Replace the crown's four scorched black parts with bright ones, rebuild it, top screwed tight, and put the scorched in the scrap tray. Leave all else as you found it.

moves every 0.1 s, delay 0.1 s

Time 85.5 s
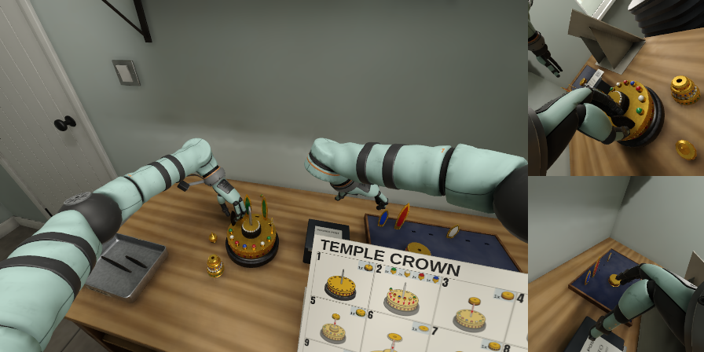C536 R559599358510593536597500475081t513490603i518589604m503590605e571539289 L474621369500600500411500545019t513476604i520444605m505444605e424569317 E515531

hold
hold
L501498498
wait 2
Li500499500
Lt500496500i500504500m500505500
hold
Lt500496500m500505500
Lt500496500i500504500m500505500
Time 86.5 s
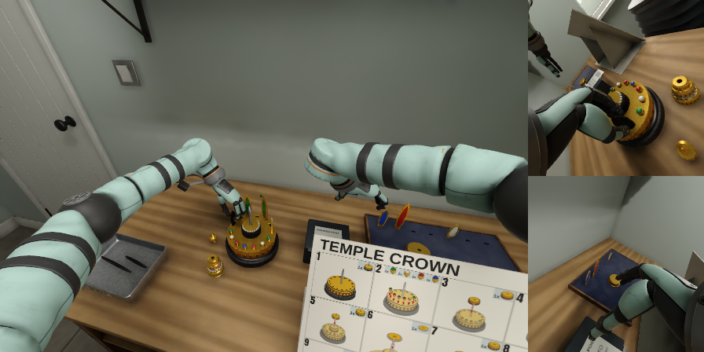C536 R558599358510593536597500475081t513490603i518589604m503590605e571539289 L474621369500600500411500545014t513474604i520447605m505448605e424569317 E515531

Li500504500m500505500
Lt500496500i500504500m500505500
Lt500496500i500504500m500505500
Lt500496500i500504500m500505500
Lt500499500i500505500m500501500
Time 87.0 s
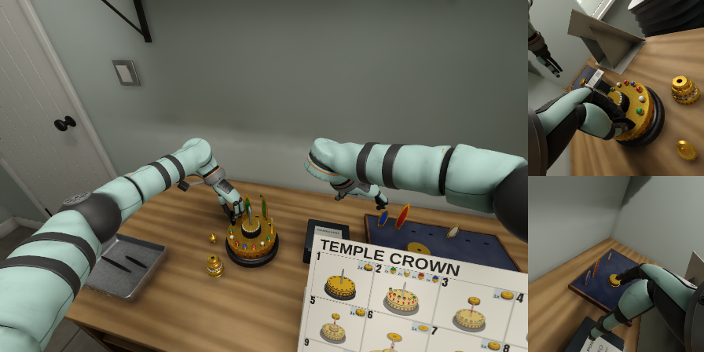C536 R558599358510593536597500475081t513490603i518589604m503590605e571539289 L474621369500600500411500545003t513469604i520452605m505454606e424569317 E515531

Lt500501500i500505500
Lt500496498i499501499m500503498
Lt501490497i499501499m499505498
Lt501488496i499501498m499506497
Li499503499
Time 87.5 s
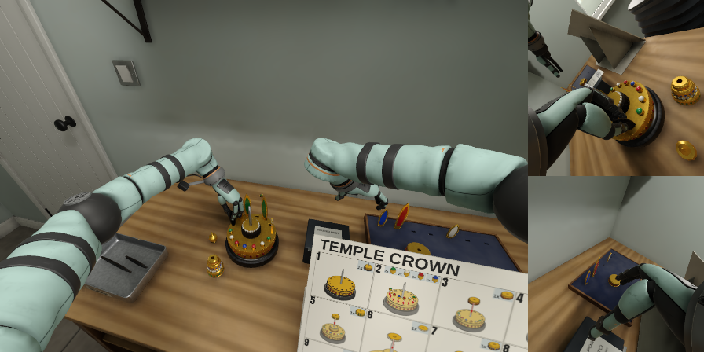C536 R558599358510593536597500475081t513490603i518589604m503590605e571539289 L474621369500600500411500545001t513469604i520455605m506456605e424569317 E515531

R501492498 L501491498t501491497
R501483499 L500479498
R501479499501500500500 L500465498i499504498e496481501
R501479499 L501454498e497475502
R501484499 L496455498504491498500
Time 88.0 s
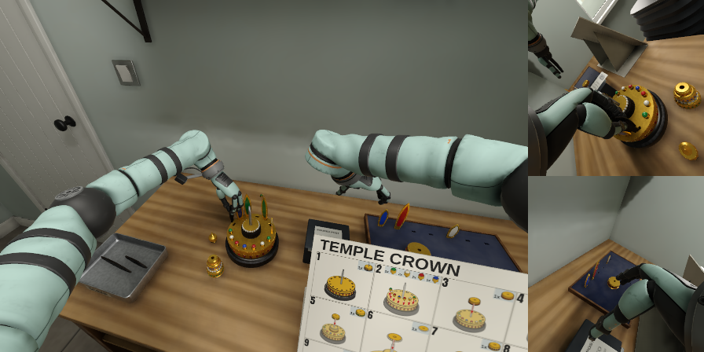C536 R559594358510593536597500475081t513490603i518589604m503590605e572535288 L474613369500600500411500545000t513468604i520454605m505456605e422565317 E515531

L489466499510478496500
L483483500515470496500
L480500501517465497500
L481509502518464499500
L482512502518464502500
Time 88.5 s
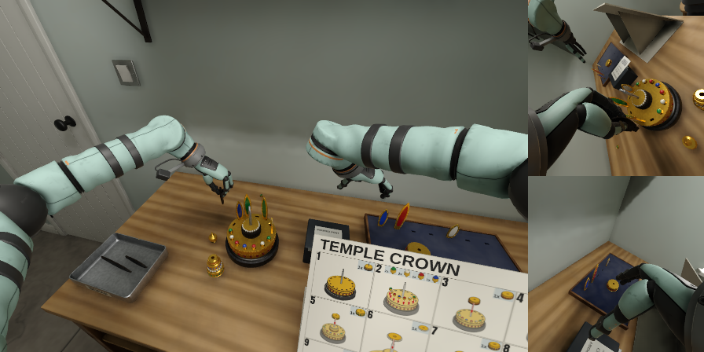C536 R559590359510593536597500475081t513490603i518589604m503590605e571533288 L467600370499598521400499504000t513468604i520454605m505456605e400557307 E515531

L485512501517465504500
L487512501516467506500
L489509501514473506500
L492506501510480504500
L496503501506488503500
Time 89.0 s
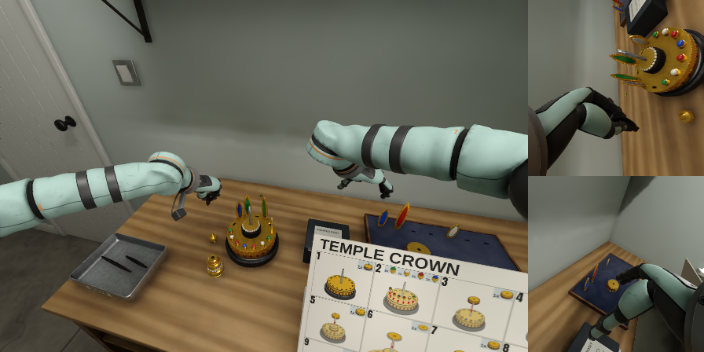C536 R559590359510593536597500475081t513490603i518589604m503590605e571533288 L457607373470586541419499441000t513468604i520454605m505456605e391557300 E515531

L499500500503495502500t500492498m500505498
hold
R501498498
hold
hold
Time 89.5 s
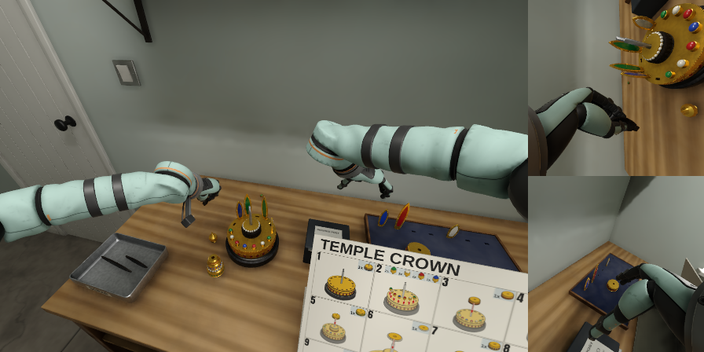C536 R559590359510593536597500475081t513490603i518589604m503590605e571533288 L456607373465584542424500435000t513468604i520454605m505456606e392558301 E515531

B500501501
B497504511
B493510527
B489515542
B486520554
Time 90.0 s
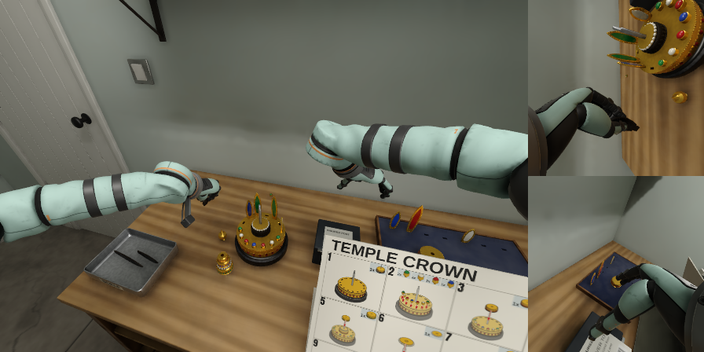C536 R558590358509593536597500475081t513490603i518589604m503590605e571533287 L455607373464584542424500435000t513468604i520454605m505456606e392558302 E515531

B484523562
Lt499491497 B483523564
B485521560
L504498498 B487518551
B491514537
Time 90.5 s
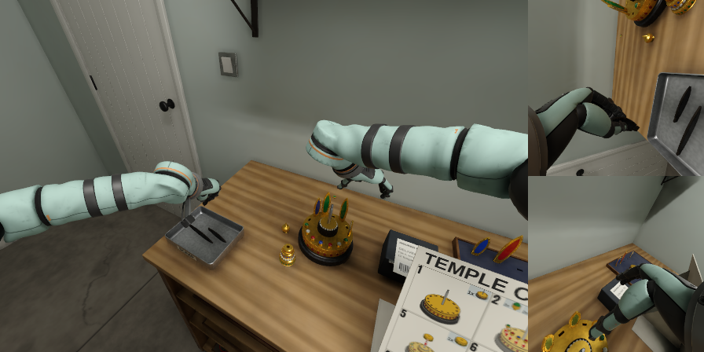C536 R559590359510593536597499475081t513490603i518589604m503590605e573533288 L457608373465584542424500436000t512468604i520454605m505456606e394558301 E515531

B495507519
hold
hold
hold
hold
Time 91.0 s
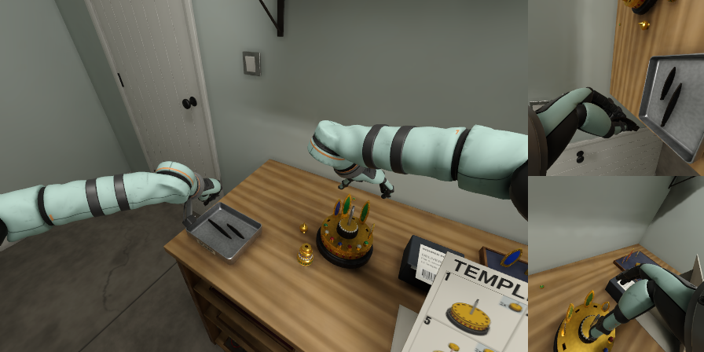C536 R559590359509593536597500475081t513490603i518589604m503590605e571533288 L456608373465584542424500436000t512468604i520454605m505456606e392558301 E515531

hold
hold
hold
hold
hold
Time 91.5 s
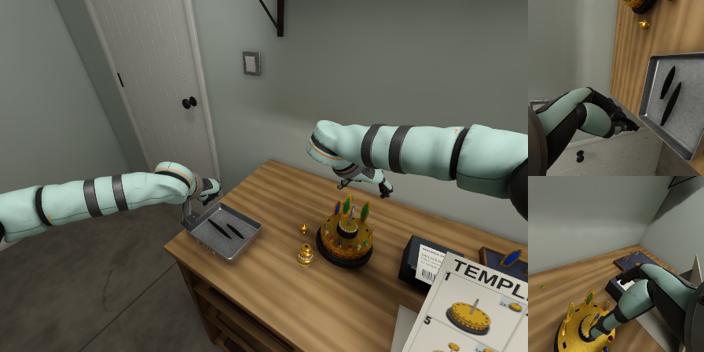C536 R559590359510593536597500475081t513490603i518589604m503590605e572533288 L456608373465584542424500436000t512468604i520454605m505456606e392558301 E515531

L501500499
L499509498
L497520498
L497531499
L498537500
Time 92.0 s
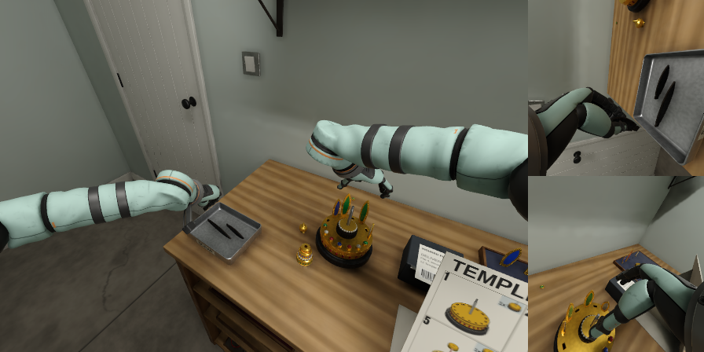C536 R559590359510593536597500475081t513490603i518589604m503590605e571533288 L455615373465584542424500435000t512468604i520454605m505456606e392561301 E515531

L499532499
L500525498
L501521498
L501520498i500503499m499506497
L501520499
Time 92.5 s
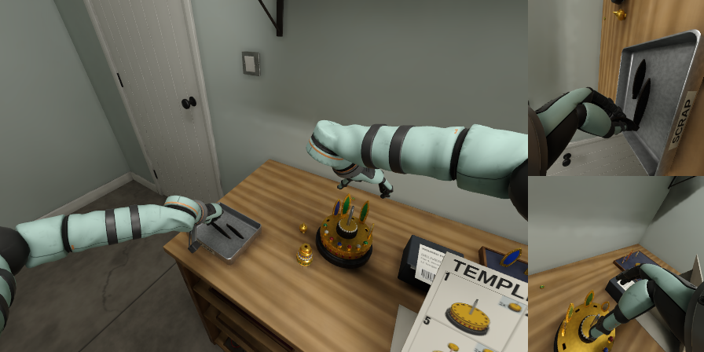C536 R559590359510593536597500475081t513490603i518589604m503590605e571533288 L455631373465584542424500435000t512468604i520455605m505456606e394571300 E515531

L501520499
L500518498
L500516498
L501509499
hold
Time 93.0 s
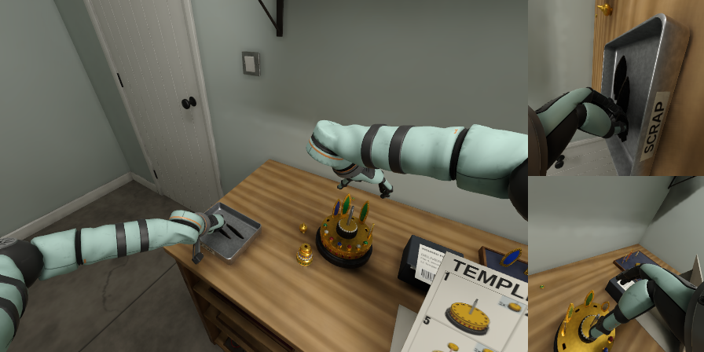C536 R559590359510593536597500475081t513490603i518589604m503590605e571533288 L455642373465584542424500435000t511468604i520454605m504456605e397578299 E515531

hold
Lt502491497
hold
hold
Ri499500500m500490501
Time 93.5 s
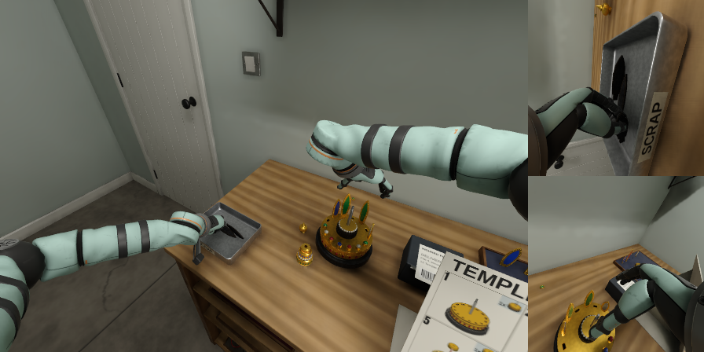C536 R559590359510593536597500475081t513490603i518589604m503590605e571533288 L455642374465584542424500436000t512468604i520454605m504456605e396578299 E515531

Ri497500500m500463490
Ri496500500m501450470
Ri496500500m502462462
Rm502482469
hold
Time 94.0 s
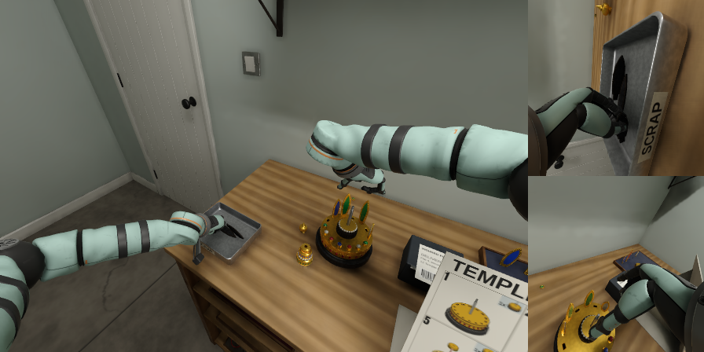C536 R559590359510593536597500475062t513490603i514589604m505539574e571533288 L455642374465584542424500436000t512468604i520454605m504456605e396578299 E515531

Rm500498494
Rm500499496
Lt501495498i499502499m500503498
L500498499t500499500i500501500m500501500
L500497499t500501500i500499500m500499500
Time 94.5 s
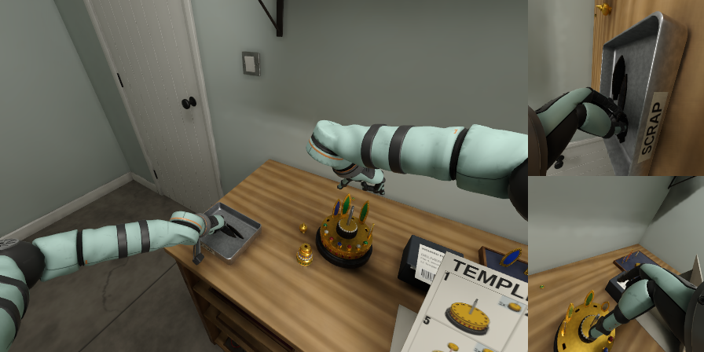C536 R559590359510593536597500475060t513489603i513588604m505536563e571533288 L455642373465584542424500436000t512468604i520454605m504456605e396578299 E515531

Lt500501500i500498500m500498500
L501491499t500502500i500497500m500497500
L501479499t500502500i500497500m500497500
L502467498t500507500i500492500m500491500e496479504
L503457496499499499500t501506500m500491500
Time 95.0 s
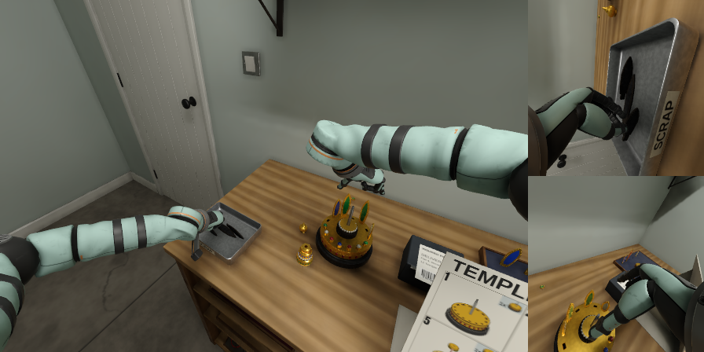C536 R559590359510593536597500475060t513489603i513588604m505536563e571533288 L455634373465584542424500436009t512472605i520450605m504451605e395573300 E515531

L508452491496499497500m501493500
L516451482492500493500
L522451476489500491500
L525452473487500490500
L526453472486500489500
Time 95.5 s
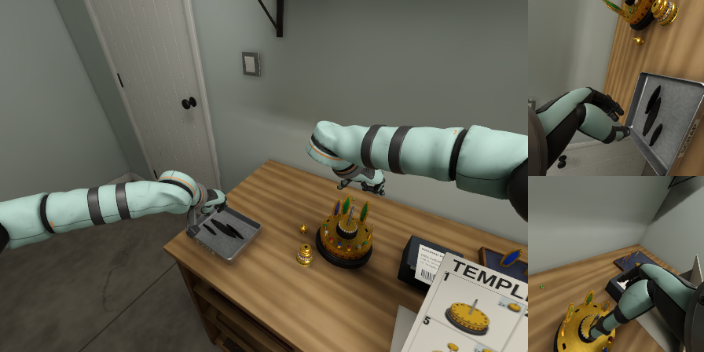C536 R559590359510593536597500475060t513489603i513588604m505536563e571533288 L462611365474592531424500435019t513476605i520444605m505445606e392561301 E515531

L526452472486500489500
L526453472487500489500
L526454472487500489500
L523459475488500490500
L517468481491500492500
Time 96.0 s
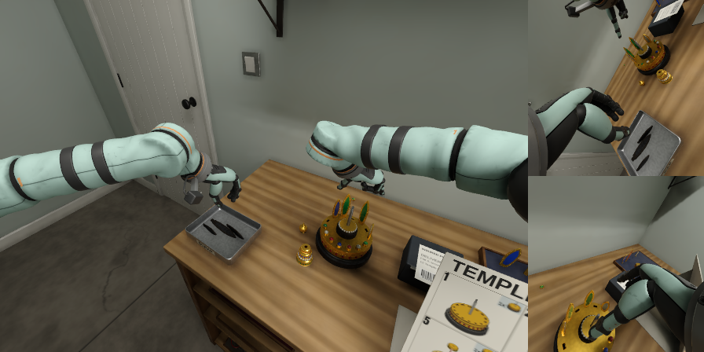C536 R559590359510593536597500475060t513489603i513588604m505536563e571533288 L476587350494600507424500435019t513477605i520444605m505444606e393548302 E515531

L511480488494501495500
L505491494
L502496498
hold
hold
R500505499t500505501i500495501
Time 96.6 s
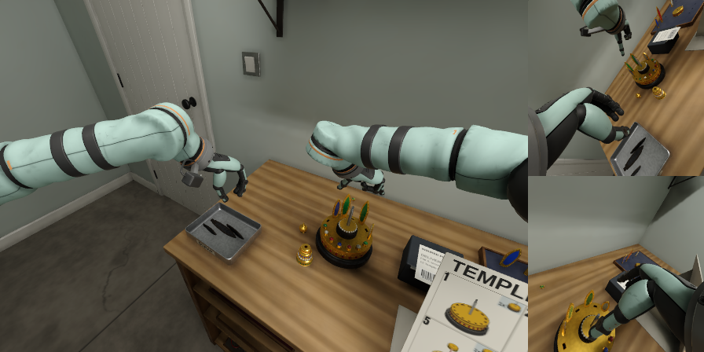C536 R559590359510593536597500475060t513489603i513588604m505536563e571533288 L480580345500600500424500435019t513477605i520444605m505444606e395544303 E515531

R500512499t500510501i500489501
R499515499t500508501i500495501
R499515500t500506500i500498499
R499515500t500505500i500499499
R499515499i500497500
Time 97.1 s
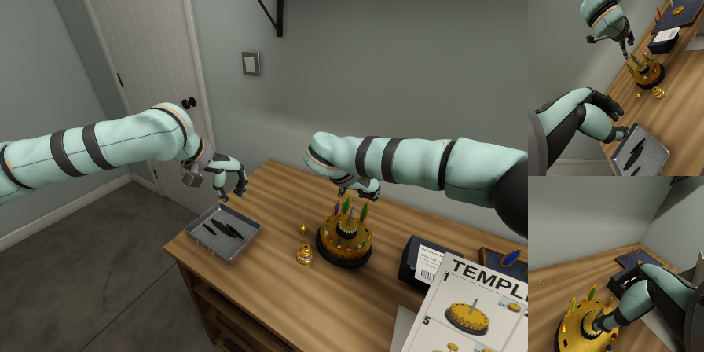C536 R558597359510593536597500475047t513499604i513580606m505536563e570537289 L480580345500600500424500435019t513477605i520444605m505444606e395545303 E515531

R500515499500499500500t500505500i500497500
R500515499t500501500i500499500
R500515499
R501514499
R501515498
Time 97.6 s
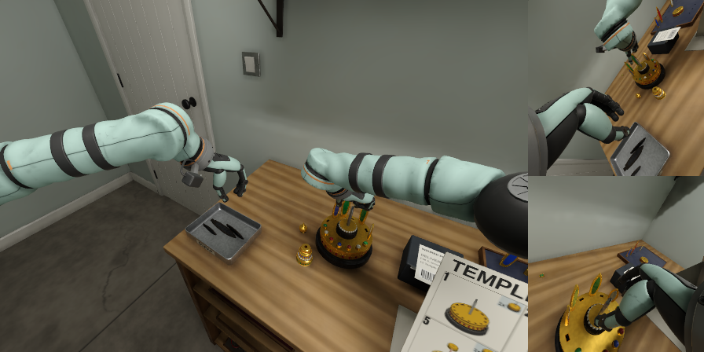C536 R557606360509593536597500476041t513503604i513577605m505536563e569544290 L480580345500600500424500435019t513477605i520444605m505444606e395545303 E515531

R501516498e495509501
R501522498e493514502
R500527498e494522501
R500525499
R501521498
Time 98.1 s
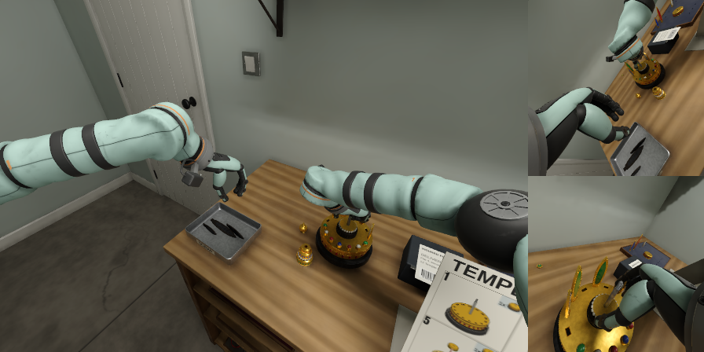C536 R557618360509593536597500476041t513503604i513577605m505536563e567551291 L480580345500600500424500435019t513477605i520444605m505444606e395544303 E515531

R501511498
R501502498
hold
hold
hold
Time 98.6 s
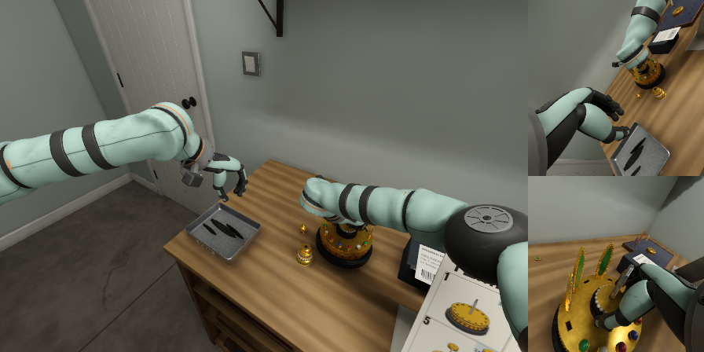C536 R558624360509593536597500476041t513503604i513577605m505536563e566555291 L480580345500600500424500435019t513477605i520444605m505444606e395544303 E515531

Lt500504500i499495501m500503498
Lt500514501i498484502m499513488
Lt500525501i496474501m499520472
Lt500529499i494473498m500515463
Lt500522497i495482496m501507473
Li496491497m501499484
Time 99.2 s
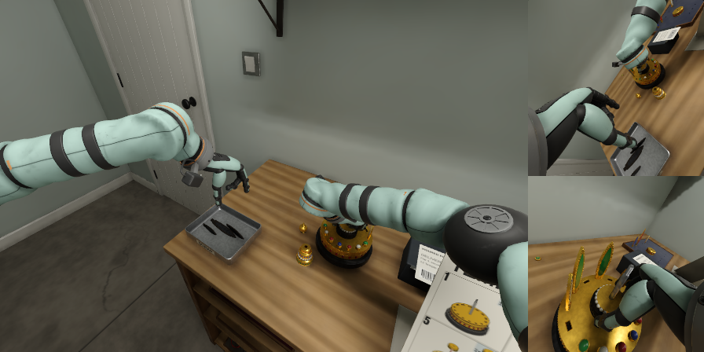C536 R558624360509593536597500476041t513503604i513577605m505536563e566555291 L480580345500600500424500435044t513498606i517420607m504464579e395544303 E515531

Lm500499494
hold
hold
Rt500502500i500497500 Lt500493501i500503501m500500499
Rt500504500i500495500 Lt500492501i500505501
Rt500504500 Li500504501
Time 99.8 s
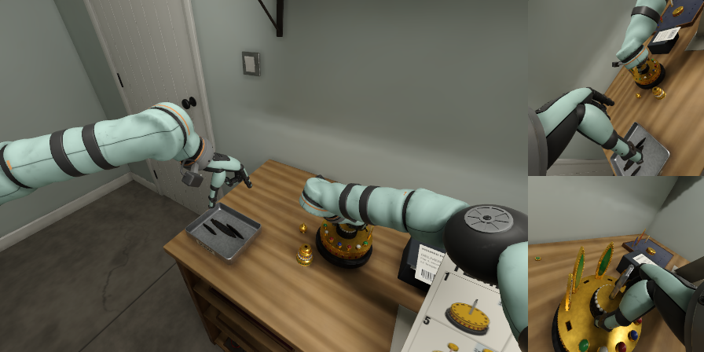C536 R558624360509593536597500476041t513503604i513576605m505536563e566555291 L480580345500600500424500435059t513509604i513411604m505463563e395544303 E515531

Rt500504500i500495500 Li500505500
Rt500504500i500495500 Lt500496501i500505501
Rt500504500i500495500 Lt500499500i500503500
Rt500504500i500495500
Rt500501500i500499500 Lt500501500
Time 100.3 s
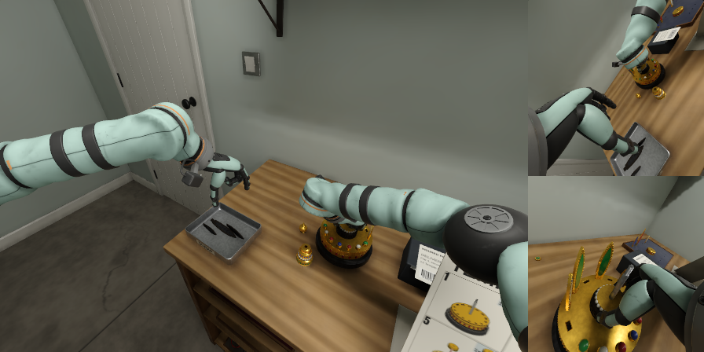C536 R558624360509593536597500476032t513508604i513568605m505536562e566555291 L480580345500600500424500435047t513501605i513420605m505463562e395544303 E515531

Rt500504500i500495500m500500498
Rt500505500m500500497
R500497499t500506500i500494500
R500488499t500506500m500500497
R501478498m500500497
R501471498
R501468498m500500498
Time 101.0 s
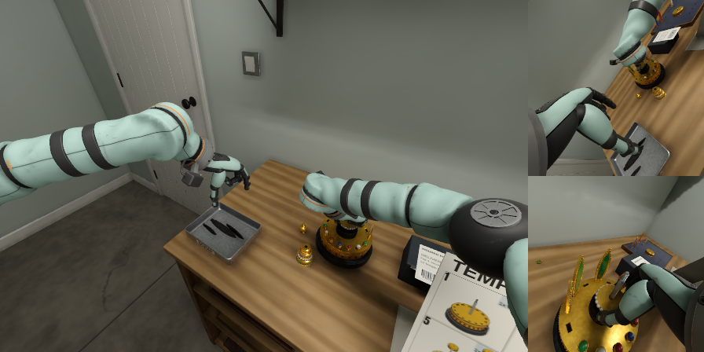C536 R557620360509593536597500476030t513509605i513567606m505536558e567552291 L480580345500600500424500435048t513502605i513419605m505463562e395544303 E515531

R501467499
R501467499
R503465498
R508462496500499500500 L503499499500498500500
R522461493500495500500 L514502501499492499500
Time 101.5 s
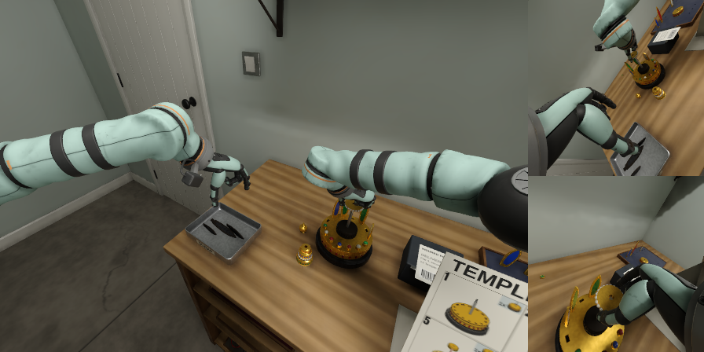C536 R558602360509593536597500476030t513509605i513567606m505536556e569539290 L480580345500600500424500435048t513502605i513419605m505463562e395544303 E515531

R537462490500492500500 L528505504497485497500
R545464488500491501500e545477479 L543508507496477495500
R546465488499491501500 L553512509496471494500
R545466488499491500500 L557513510497468493500
R543466488500491500500 L558513509498468492500
